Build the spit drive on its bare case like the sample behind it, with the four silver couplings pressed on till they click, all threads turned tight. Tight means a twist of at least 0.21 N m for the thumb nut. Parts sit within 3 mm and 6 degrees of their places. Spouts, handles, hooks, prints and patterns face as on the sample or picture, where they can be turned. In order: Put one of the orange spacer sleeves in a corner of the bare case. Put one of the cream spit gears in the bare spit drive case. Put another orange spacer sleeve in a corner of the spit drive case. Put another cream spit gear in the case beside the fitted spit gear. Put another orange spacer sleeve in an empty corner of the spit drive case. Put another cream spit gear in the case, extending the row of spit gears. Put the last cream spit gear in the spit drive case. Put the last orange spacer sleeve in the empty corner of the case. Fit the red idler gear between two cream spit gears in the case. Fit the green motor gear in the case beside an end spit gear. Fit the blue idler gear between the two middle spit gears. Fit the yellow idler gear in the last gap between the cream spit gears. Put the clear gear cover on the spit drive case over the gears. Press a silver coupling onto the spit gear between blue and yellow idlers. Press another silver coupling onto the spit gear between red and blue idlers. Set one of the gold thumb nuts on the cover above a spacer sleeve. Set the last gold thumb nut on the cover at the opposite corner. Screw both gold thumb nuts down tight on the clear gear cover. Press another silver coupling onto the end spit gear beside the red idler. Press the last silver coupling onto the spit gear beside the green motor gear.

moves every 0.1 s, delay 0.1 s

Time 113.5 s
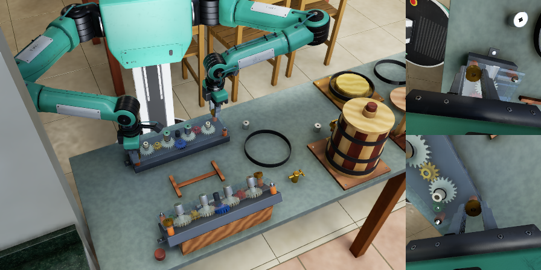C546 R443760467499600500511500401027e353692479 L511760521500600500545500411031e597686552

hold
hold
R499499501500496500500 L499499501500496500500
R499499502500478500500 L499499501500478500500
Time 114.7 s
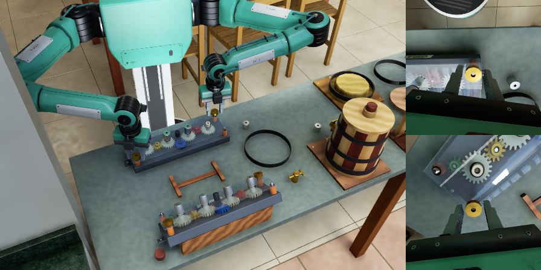C546 R443760467500600500600500495038e353691479 L511760521499600501595500531038e597688552

R500500501500449500500 L500499501500449499500
R499500501500449500500e500498500 L500500501500450499500e500502499
R499499501500449500500 L499499501500450500500
R500499501500449500500 L499499501500449500500
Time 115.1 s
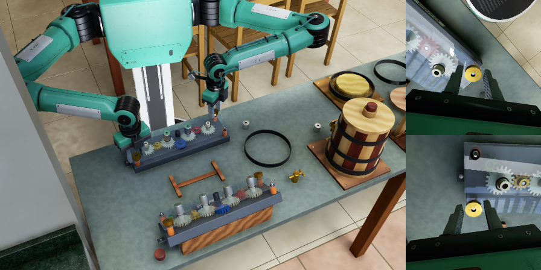C546 R443760467500600500567500574038e353690479 L511760521499600501537499593038e598690553

R500499501500449500500 L499499501500449500500e499500499
R499499500500449500500 L500500501500449499500
R499499501500449500500 L499499501500449499500
R499500501500449500500e500498500 L499499501500449500500
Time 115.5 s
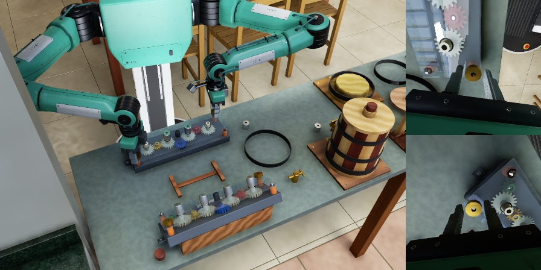C546 R443760467499600500495500600038e353691479 L511760521499600501460499592038e598690553

R500500501500449500500 L500500501500449500500e499504500
R500499501500449500500 L500499501500449500500
R500498501500449500500 L499499500499449500500
R499499501500450500500 L499500501500449499500e499501498
